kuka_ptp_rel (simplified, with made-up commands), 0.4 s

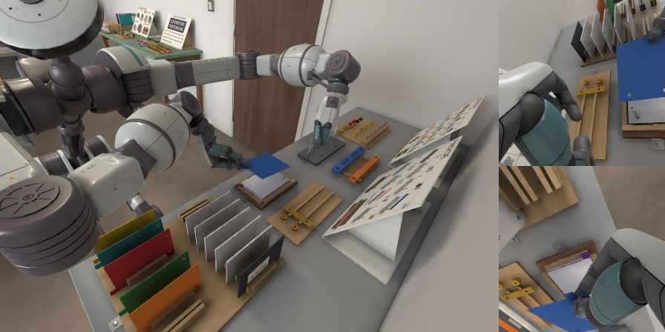R joints 127 3 -91 123 -132 86 99, 563 282 110, 87 45 -20, -24 4 -97, 0, tips 21 48 153, 25 63 155, 9 56 79. L joints 130 75 -81 87 120 -80 -54, 713 488 161, 0 0 -100, -38 93 0, 12, tips 24 -35 133, 26 -81 135, 8 -54 93. Torso joints 273. Base. Camera 948 -196 584, -47 63 -62, 77 64 6

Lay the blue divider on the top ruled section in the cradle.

R: PTP_REL {A1 -1.25, A2 -1.41, A3 -1.10, A4 -1.36, A5 -2.57, A6 -0.32, A7 1.11}
R: SET_thumb({thumb_x 1.1, thumb_y 0.3, thumb_z 0.5})
L: GRIP(11.9)
